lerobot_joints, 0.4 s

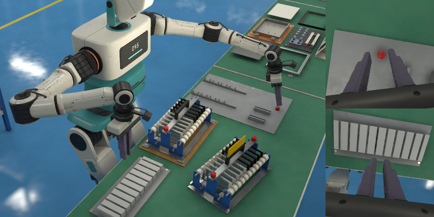R joints 125 81 -114 125 -80 96 -137, 340 -355 174, 0 0 -100, 0 -100 0, 15. L joints 81 36 -85 37 80 -68 20, 680 448 53, 28 9 -96, 31 -95 0, 37. Torso joints 350. Base. Camera 937 -1163 1116, -39 70 -60, 86 51 3
{"right_j1.pos": 124.8, "right_j2.pos": 81.2, "right_j3.pos": -114.1, "right_j4.pos": 124.9, "right_j5.pos": -79.9, "right_j6.pos": 95.6, "right_j7.pos": -137.0, "right_grip.pos": 12, "left_j1.pos": 81.4, "left_j2.pos": 36.1, "left_j3.pos": -85.4, "left_j4.pos": 36.9, "left_j5.pos": 80.4, "left_j6.pos": -68.1, "left_j7.pos": 19.9, "left_grip.pos": 29, "t1.pos": 350.2, "forward.pos": 0.0, "left.pos": 0.0, "turn_left.pos": 0.0}

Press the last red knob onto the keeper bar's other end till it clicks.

{"right_j1.pos": 124.7, "right_j2.pos": 81.2, "right_j3.pos": -114.1, "right_j4.pos": 124.8, "right_j5.pos": -79.9, "right_j6.pos": 95.6, "right_j7.pos": -137.0, "right_grip.pos": 12, "left_j1.pos": 81.0, "left_j2.pos": 36.0, "left_j3.pos": -85.4, "left_j4.pos": 37.0, "left_j5.pos": 80.0, "left_j6.pos": -67.5, "left_j7.pos": 20.4, "left_grip.pos": 29, "t1.pos": 350.2, "forward.pos": 0.0, "left.pos": 0.0, "turn_left.pos": 0.0}
